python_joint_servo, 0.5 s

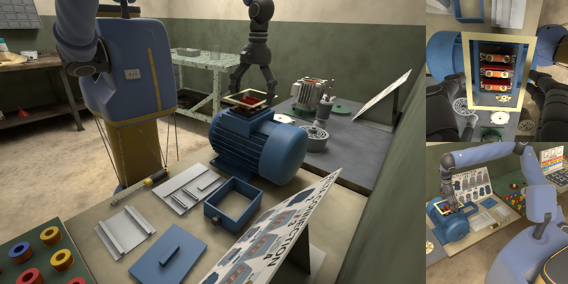R joints 129 3 -109 95 -70 38 -4, 675 180 294, 0 0 -100, -99 -12 0, 125, tips 0 -75 177, 15 72 178, -15 72 178. Torso joints 506. Camera 1154 -419 534, -65 57 -51, 65 76 2
arm.servo_j([2.258, 0.048, -1.897, 1.663, -1.215, 0.658, -0.071])
arm.gripper.move(0.125)
arm.move_thumb(0.000, -0.075, 0.177)
arm.move_index(0.015, 0.072, 0.178)
arm.move_middle(-0.015, 0.072, 0.178)
torso.move(0.506)

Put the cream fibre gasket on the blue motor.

arm.servo_j([2.222, 0.047, -1.914, 1.692, -1.181, 0.610, -0.039])
arm.gripper.move(0.111)
arm.move_thumb(0.000, -0.066, 0.179)
arm.move_index(0.015, 0.064, 0.179)
arm.move_middle(-0.015, 0.064, 0.179)
